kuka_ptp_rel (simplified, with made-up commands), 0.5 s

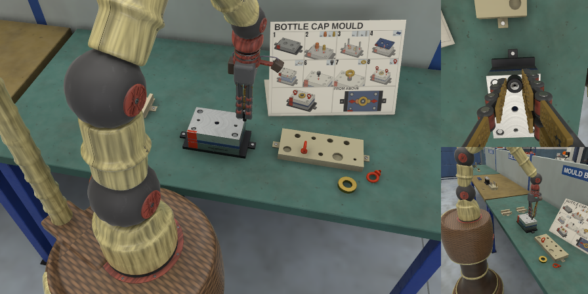R joints -6 6 29 105 0 40 -107, 516 55 1018, 0 0 -100, -92 -40 0, 23. Torso joints 277. Base. Camera -203 -402 1807, 53 40 -75, 59 -81 -2

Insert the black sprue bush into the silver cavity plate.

PTP_REL {A1 -8.62, A2 -0.09, A3 1.68, A4 1.48, A5 0.17, A6 -3.10, A7 8.47}
GRIP(0.0)
